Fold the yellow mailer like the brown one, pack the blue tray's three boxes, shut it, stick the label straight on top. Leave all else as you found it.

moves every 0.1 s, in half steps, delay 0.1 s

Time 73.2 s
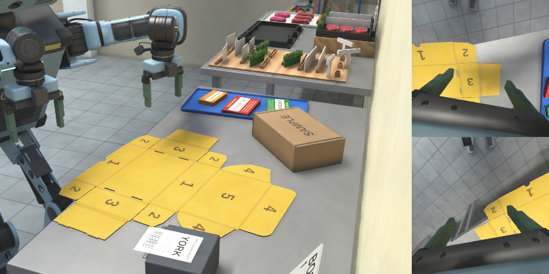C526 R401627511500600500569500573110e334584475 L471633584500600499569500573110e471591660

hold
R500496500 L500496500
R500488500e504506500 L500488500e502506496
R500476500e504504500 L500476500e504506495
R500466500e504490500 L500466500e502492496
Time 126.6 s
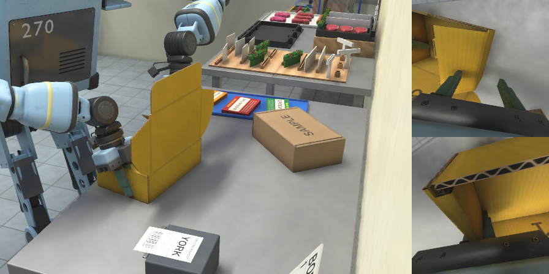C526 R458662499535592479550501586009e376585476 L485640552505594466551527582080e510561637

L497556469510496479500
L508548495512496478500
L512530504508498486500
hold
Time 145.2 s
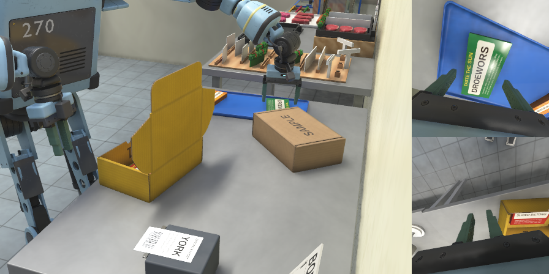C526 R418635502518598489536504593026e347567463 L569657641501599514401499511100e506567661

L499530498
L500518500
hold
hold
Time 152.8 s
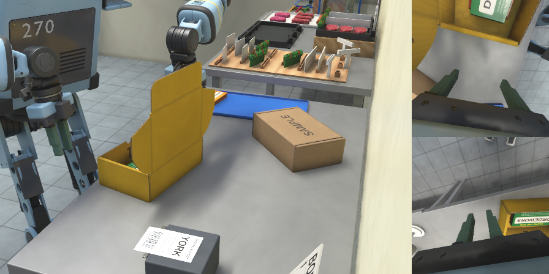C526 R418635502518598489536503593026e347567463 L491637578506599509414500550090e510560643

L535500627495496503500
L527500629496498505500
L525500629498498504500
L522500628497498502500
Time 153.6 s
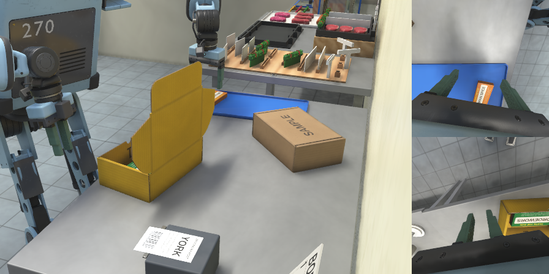C526 R418635502518598489536503593026e347567463 L505637637501600502412500547090e476554705

L522500621496498505500e411490554
L512500575
L504500526500500500500
hold
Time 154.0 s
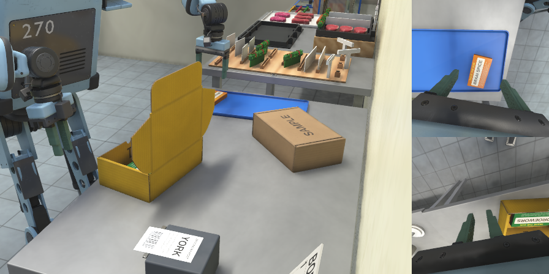C526 R418635502518598489536504593026e347567463 L509637658499600500411500546090e463553713

hold
hold
hold
L506534513500500500491
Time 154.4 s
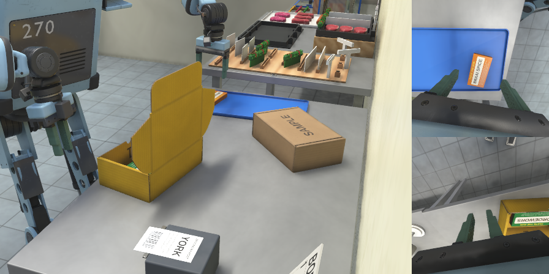C526 R418635502518598489536504593026e347567463 L509637658500600500411500546090e463553713

L512568526
L515580531
L514576529500502500500e526510486
L507562519
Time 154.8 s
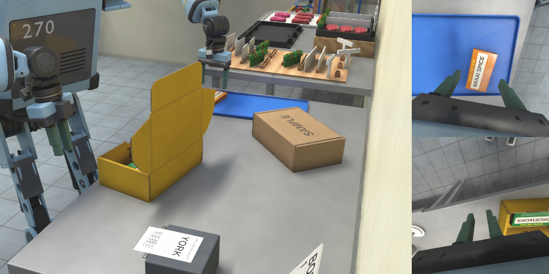C526 R418635502518598489536504593026e347567463 L512653664499600500411499547081e469554710

L502546506
L500536500
L500528500
L501516502
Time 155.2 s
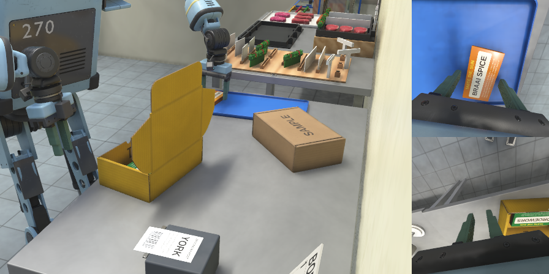C526 R418635502518598489536504593026e347567463 L512661665500600500412500547081e474555707

L500506500e508494495
hold
hold
hold
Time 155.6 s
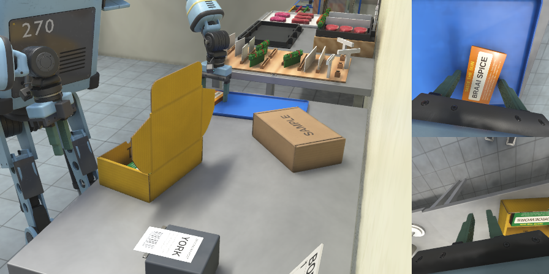C526 R418635502518598489536504593026e347567463 L512662665500600500412500547081e475554706

L500500500500500500483
hold
hold
hold
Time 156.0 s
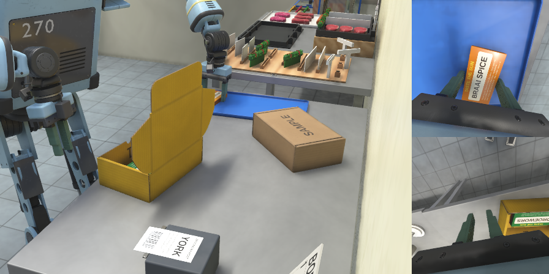C526 R418635502518598489536504593026e347567463 L512662665500600500412500547064e475554706

hold
hold
L500500500500500500497
hold
L500500500500500500497
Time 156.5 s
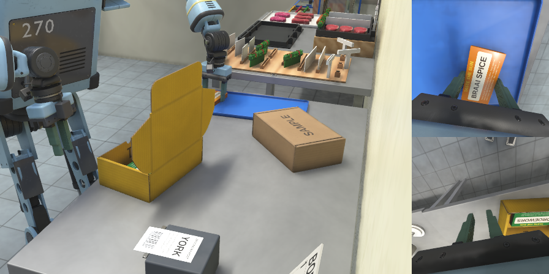C526 R418635502518598489536504593026e347567463 L512662665500600500412500547061e475554706

hold
L500478500
L500438500
L500410496
L498404489
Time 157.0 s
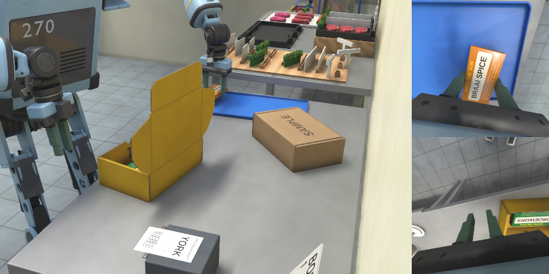C526 R418635502518598489536504593026e347567463 L512651665500600500412500547060e469552710

L493420459
L485448417e518508491
L479472388502502499500
L476488376
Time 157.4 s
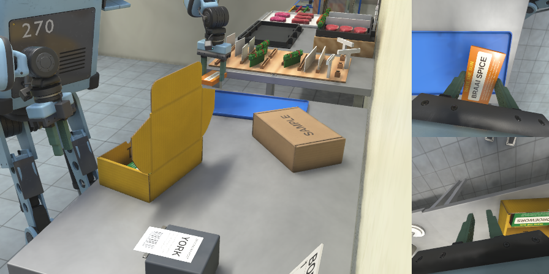C526 R418635502518598489536504593026e347567463 L509638649500600500412500547060e471552708

L475498371500502500500
L474502370
L475500371500502500500
L474498372
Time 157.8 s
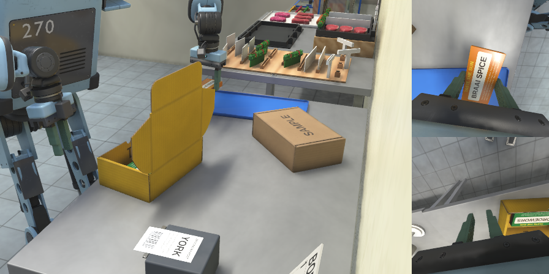C526 R418635502518598489536504593026e347567463 L503638620500600501412500548060e491556691

L474500372499502498500e577512385
L473500371499502498500
L469498373
L460500376500502500500
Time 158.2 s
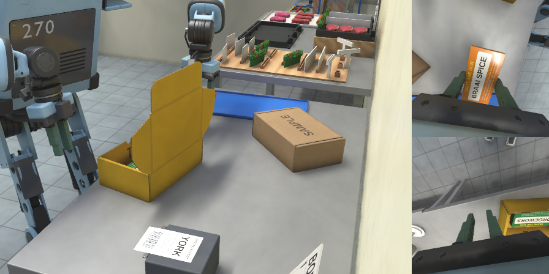C526 R418635502518598489536504593026e347567463 L498638595500600500413500549060e503558671

L452500379
L441500381499504498500e517512366
L436500384e504510367
L436500387e493512372
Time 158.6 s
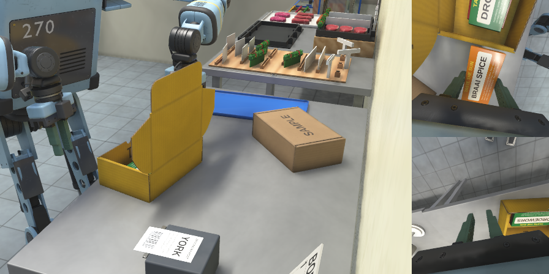C526 R418635502518598489536504593026e347567463 L484638566500600501414500551060e510562635

L436500391e484514378
L436500396e474514384
L439498396e465510389
L440498398
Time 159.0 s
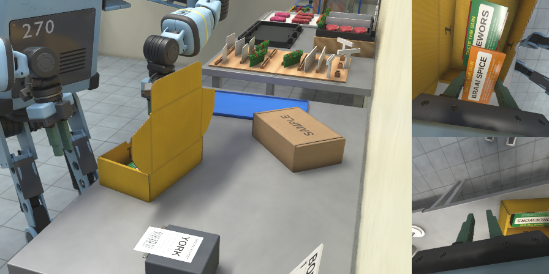C526 R418634502518598489536504593026e347567463 L470638542500600501414499551060e505565609

L453502421
L478498462
hold
L502500503
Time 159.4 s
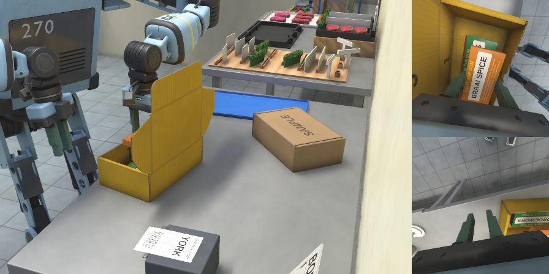C526 R418635502518598489536504593026e347567463 L464638532499600501414499551060e499566598

L501500502
hold
L502504499
L508526497
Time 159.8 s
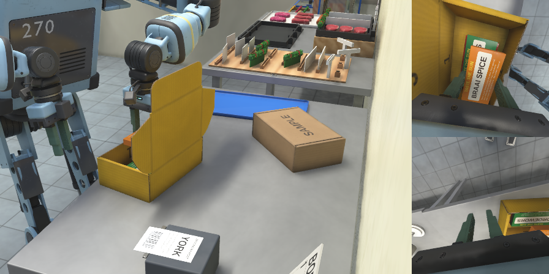C526 R418635502518598489536504593026e347567463 L464638532500600500414499551060e500567598

L511548495
L514558491
L514558491
L507548496
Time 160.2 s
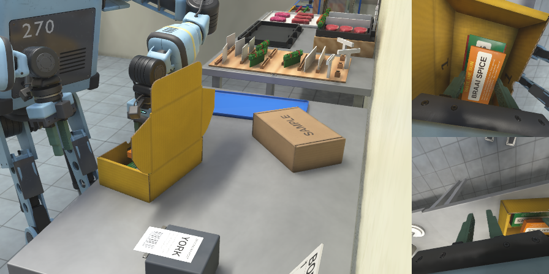C526 R418635502518598489536504593026e347567463 L467650530499600501414499551060e498573597

L502536499499502498500
L500520500
L500508500500500500513
hold
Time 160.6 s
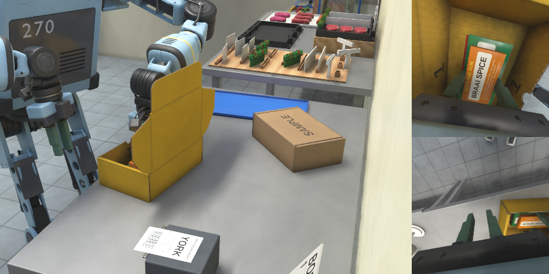C526 R418635502518598489536504593026e347567463 L467655530500600500414500551068e496576597

hold
hold
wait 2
L498456501
L497416507497500502517
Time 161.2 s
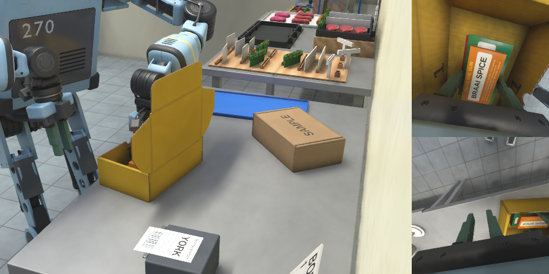C526 R418635502518598489536504593026e347567463 L467654530500600501414499551073e496576597

L507408529480500513500
R506502501500502500512 L516424556463500524500
R540506508500506500500 L530442573454500529500
R578508515502512499500 L538458582454500532500
